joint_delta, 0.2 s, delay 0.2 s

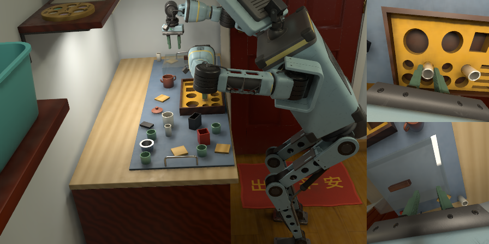R joints 137 32 -94 45 -84 101 -77, 668 -366 156, 0 0 -100, 100 -1 0, 42. L joints 134 18 -95 104 100 -86 85, 454 24 65, -1 0 -100, 0 -100 0, 27. Torso joints 319. Base. Camera 204 1681 931, 18 -84 -52, -98 -17 -7

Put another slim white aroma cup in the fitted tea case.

L495500498501494503501473
